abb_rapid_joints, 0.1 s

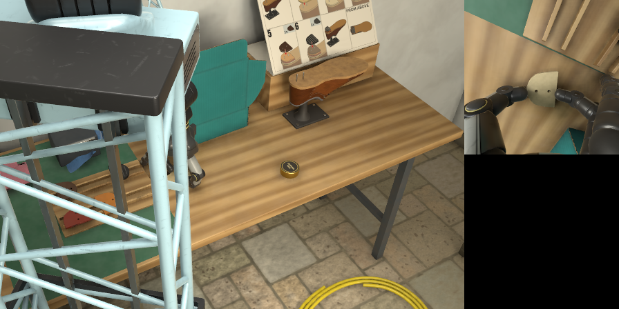R joints -20 95 -16 97 -53 -21 14, 521 23 8, 1 2 -100, 52 85 2, 47, tips 0 -37 159, 30 112 167, 0 34 161, -30 112 167. Torso joints 954. Base. Camera -554 -277 1095, 74 10 -67, 16 -99 2
MoveAbsJ [-19.8,95.3,-16.0,97.1,-52.7,-21.4,13.8], vmax, fine, tool0;
g_MoveTo 47.1;
Set_thumb [0.0,-36.8,159.0];
Set_index [30.3,112.4,166.6];
Set_middle [0.0,33.7,160.6];
Set_ring [-30.3,112.2,166.7];
Set_torso [953.7];
Set_base [0.0,0.0,0.0];

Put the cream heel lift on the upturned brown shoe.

MoveAbsJ [-19.4,95.1,-15.7,97.3,-52.4,-21.2,13.1], vmax, fine, tool0;
g_MoveTo 32.4;
Set_thumb [0.0,-29.8,155.6];
Set_index [30.3,104.7,171.4];
Set_middle [0.0,22.6,156.6];
Set_ring [-30.3,104.3,171.6];
Set_torso [952.4];
